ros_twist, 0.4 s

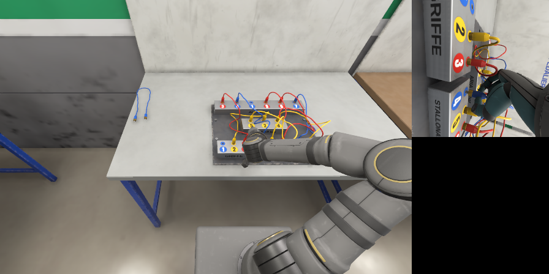R 495 -67 71, 29 -67 -69, 94 34 7, 2, tips 13 27 90, 16 47 92, 5 37 53. Base. Head 0 50. Camera 16 158 651, 64 0 -77, 0 -100 0

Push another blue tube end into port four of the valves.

twist: {linear: {x: -0.003, y: -0.001, z: -0.008}, angular: {x: 0.00, y: 0.00, z: 0.00}}
gripper: {position: 0.000}
thumb: {thumb_x: 0.001, thumb_y: 0.017, thumb_z: -0.014}
index: {index_x: 0.004, index_y: -0.017, index_z: -0.017}
middle: {middle_x: 0.000, middle_y: 0.000, middle_z: 0.000}
cmd_vel: {linear: {x: 0.000, y: 0.000}, angular: {z: 0.000}}
head: {pan: 0.00, tilt: 0.00}
